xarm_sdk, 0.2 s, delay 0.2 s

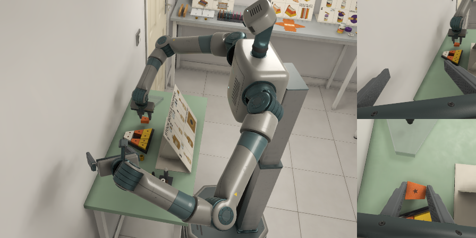R 532 -303 65, -10 -37 -92, -97 26 0, 46. L 669 323 459, 34 -81 -48, -94 -32 -12, 128. Base. Camera 522 1122 1350, -10 -73 -67, -99 9 5
right.set_servo_cartesian([531.9, -303.1, 64.7, -180.0, -22.7, -104.9])
right.set_gripper_position(304)
left.set_servo_cartesian([669.2, 322.8, 459.2, -166.5, -60.3, -82.8])
left.set_gripper_position(850)
base.move(0.0, 0.0, 0.0)

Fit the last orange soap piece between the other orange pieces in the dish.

right.set_servo_cartesian([577.7, -198.7, 69.3, -179.9, -26.2, -104.4])
right.set_gripper_position(265)
left.set_servo_cartesian([669.3, 324.0, 458.7, -166.5, -60.3, -82.8])
base.move(-0.1, 0.0, 0.0)
